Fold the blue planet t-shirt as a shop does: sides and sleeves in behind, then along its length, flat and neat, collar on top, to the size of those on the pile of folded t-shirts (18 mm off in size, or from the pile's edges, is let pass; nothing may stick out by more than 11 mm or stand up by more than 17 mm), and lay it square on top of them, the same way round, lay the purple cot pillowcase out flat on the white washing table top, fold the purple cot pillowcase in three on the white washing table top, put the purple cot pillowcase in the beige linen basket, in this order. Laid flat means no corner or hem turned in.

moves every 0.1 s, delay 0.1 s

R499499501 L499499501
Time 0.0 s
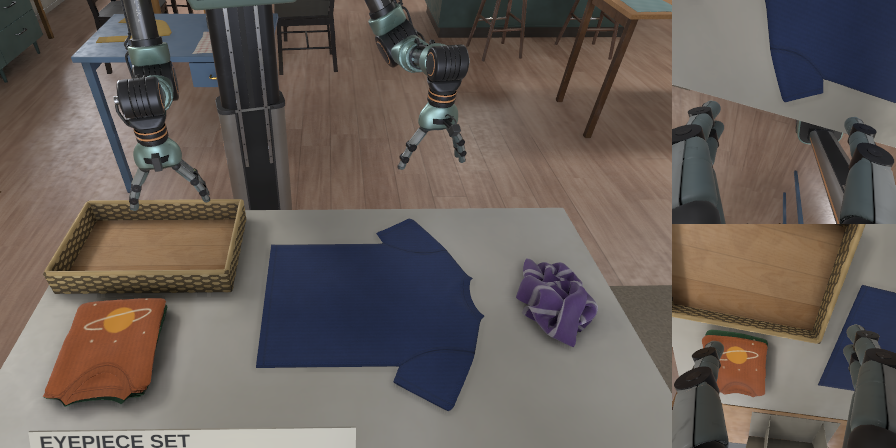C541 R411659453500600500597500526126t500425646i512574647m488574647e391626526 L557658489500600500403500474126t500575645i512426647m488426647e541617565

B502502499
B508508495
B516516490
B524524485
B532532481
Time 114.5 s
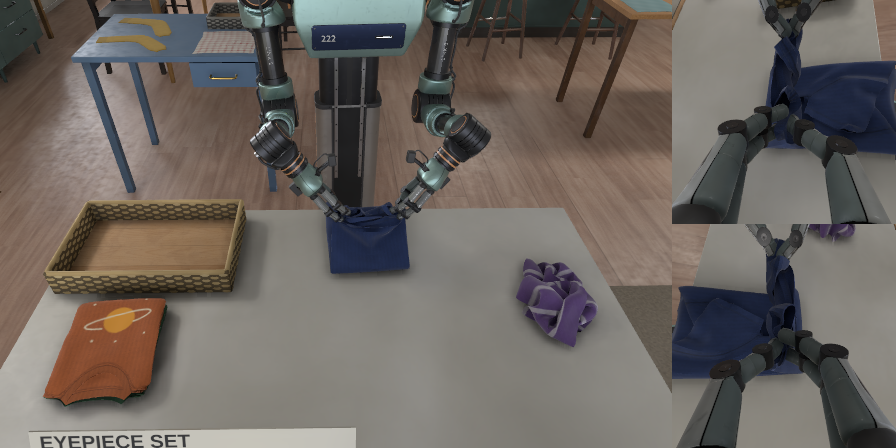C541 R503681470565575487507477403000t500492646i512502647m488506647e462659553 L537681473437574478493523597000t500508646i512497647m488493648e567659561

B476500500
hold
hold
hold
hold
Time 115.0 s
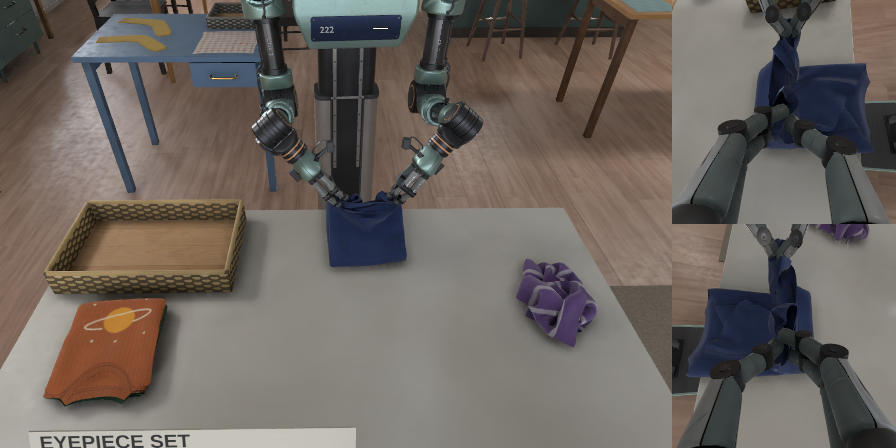C541 R502681481565575487507477403000t500491646i512502647m488506647e461659564 L536681484437574478493523597000t500508646i512497647m488493648e566659572

hold
hold
hold
hold
hold
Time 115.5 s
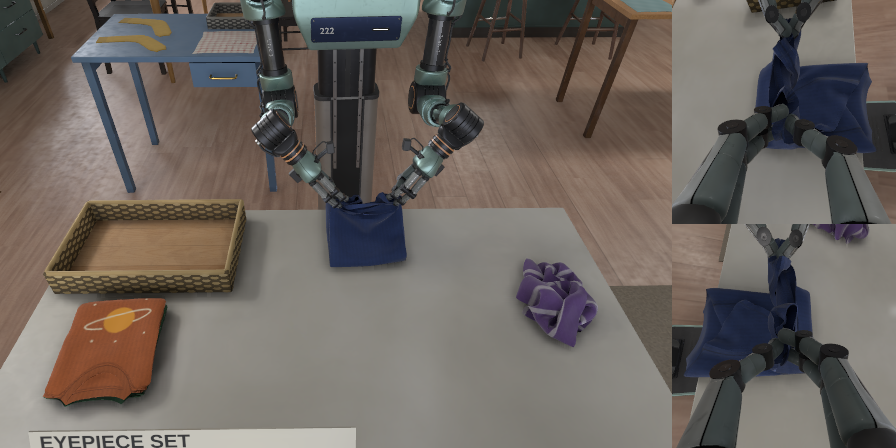C541 R502681481565575488507478403000t500492646i512502647m488506647e461659564 L536681483437574478493523597000t500508646i512497647m488493648e566659572

hold
hold
R499501506498500500500 L500501506498500500500
R499504510496500500500 L500504510496500500500
R499507513494500499500 L499506512494500499500
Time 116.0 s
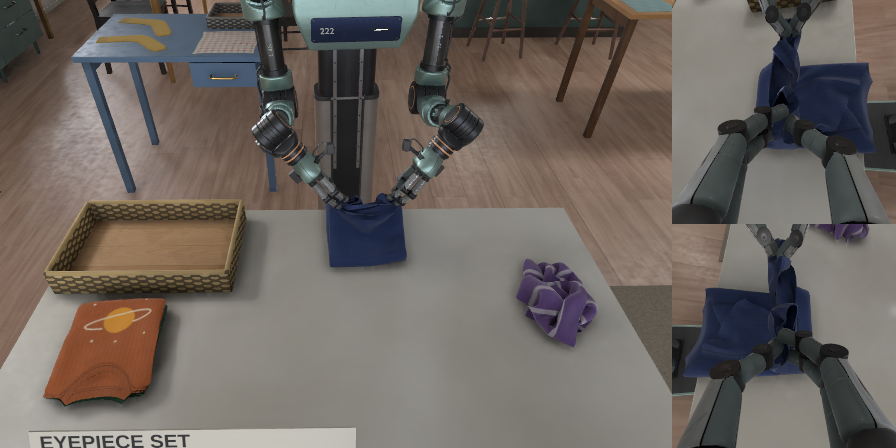C541 R502681481565575487507477403000t500492646i512502647m488506647e461659565 L536681483437574478493523597000t500508646i512497647m488493648e566659573

R499507513494500499500 L499507513494500499500
R498509514493500499500 L499509515493500499500
R498509515492500500500 L500510516492500499500
R499511517492500500500 L499510516492499500500
R499511517491500499500 L499511517492499500500
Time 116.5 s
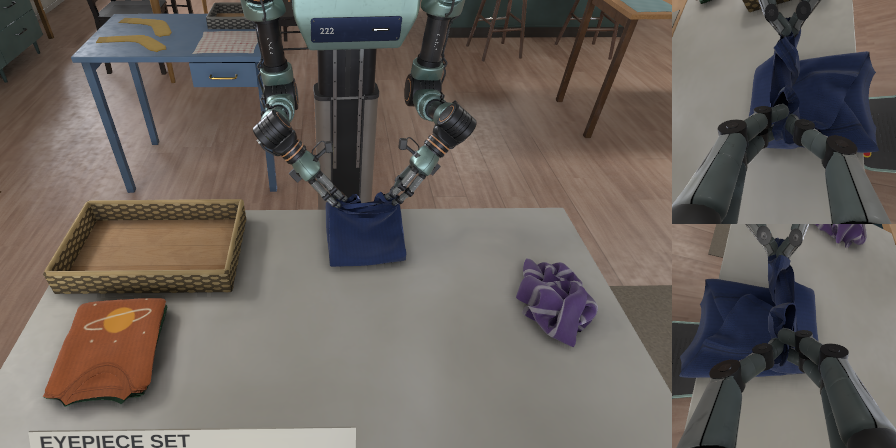C541 R501686487566572479507466406000t500492646i512502647m488506647e460659578 L536686490438572469494534594000t500508646i512497647m488493648e564659585

R498512517491500499500 L499512517491500499500
R497512517491500499500 L499512517491500499500
R498513517491500500500 L499513516491500499500
R499514516491501500500 L499514516491499498500
R499513515492501500500 L499513516492499498500
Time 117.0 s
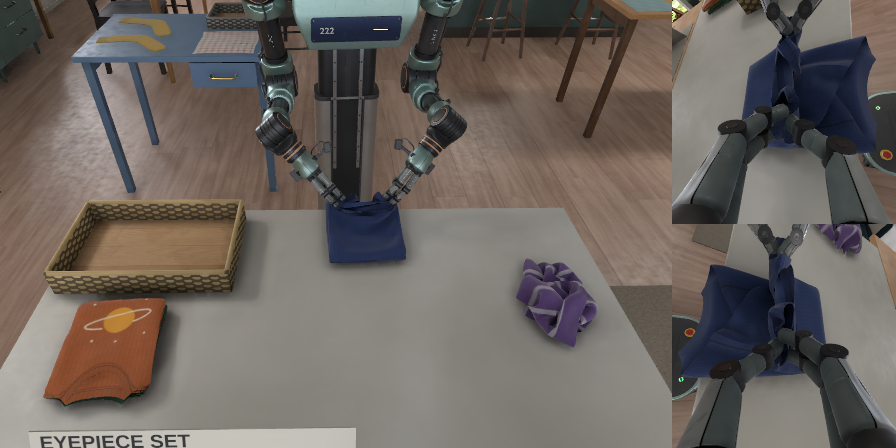C541 R501692495567567468507452413000t500492646i512502647m488506647e459656593 L535692498439567458494548587000t500508646i512497647m488493648e563656601

R499513515492501500500 L499513516492499498500
R498513514492501500500 L499513514492499499500
R499513513492501500500 L499513513492499499500
R499512512493500501500 L500511511493500499500
R500510511494500501500 L499510510494500499500
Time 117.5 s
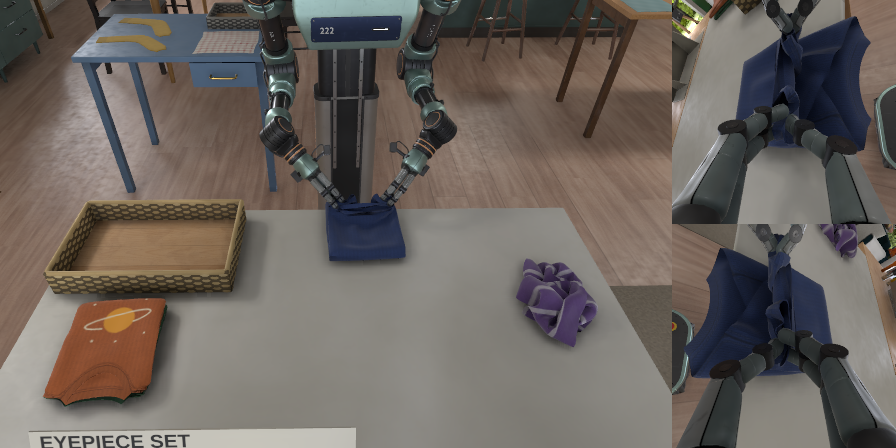C541 R500698501566563459506441420000t500492646i512502647m488506647e459651605 L535698504441563449494559580000t500507646i512497647m488493648e561651613

R499509509495501500500 L499509509495500499500
R499508507495501500500 L499508508496499499500
L500505504
R500502502
hold
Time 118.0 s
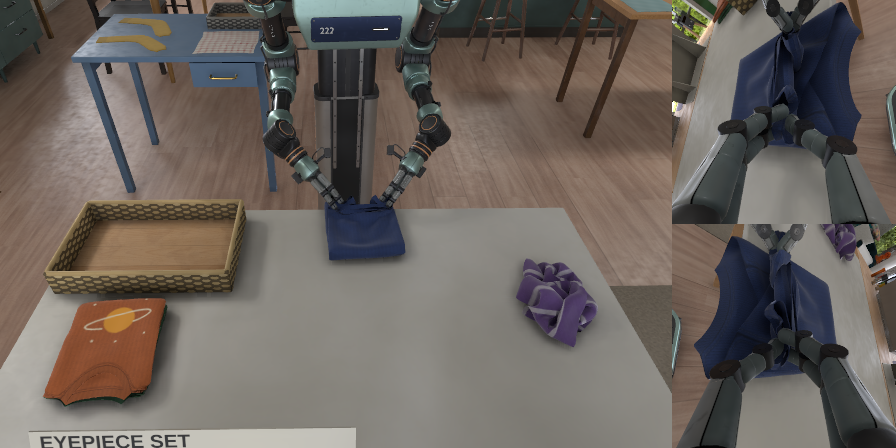C541 R500704506565559452506433426000t500492646i512502647m488506647e460648611 L535704509443559443494567574000t500507646i512497647m488493648e560648618

hold
R500499500 L500499500
hold
R500499500
R500499499
hold
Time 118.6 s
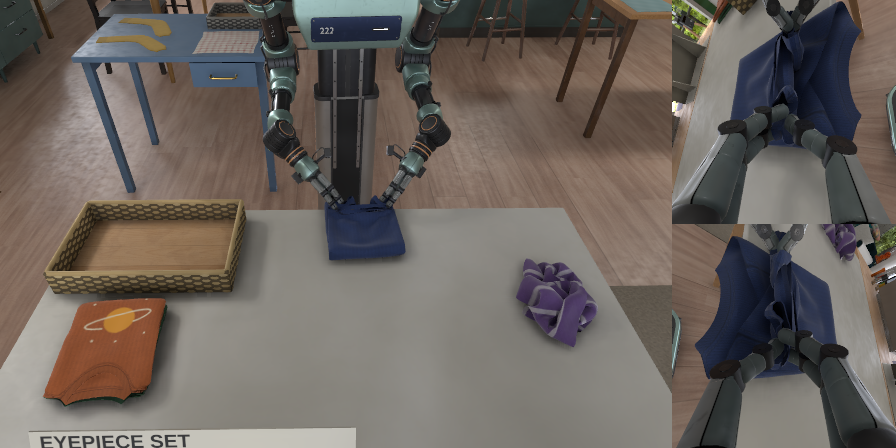C541 R500704506565559452506433426000t500492646i512502647m488506647e460648611 L535704509443559443494567574000t500507646i512497647m488493648e560648618

hold
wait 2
R499500503 L500500502499500500500
R499501506499500500500 L500501504498500499500
R499502508498500500500 L500502506498500499500
R499502509497500500500 L499501507498499499500
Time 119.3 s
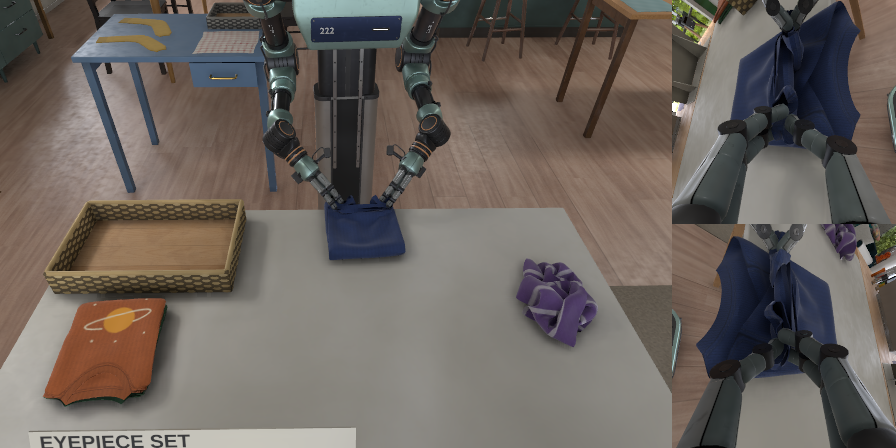C541 R500704507565559452506433426000t500492646i512502647m488506647e459648611 L535704509443558442495567574000t500507646i512497647m488493648e560648619

R499502510 L499501507498499500500
R499502510498501500500 L499501507498500500500
R499501508498501501500 L500502506498500499500
R499501507 L500502505
R500500504499500500500
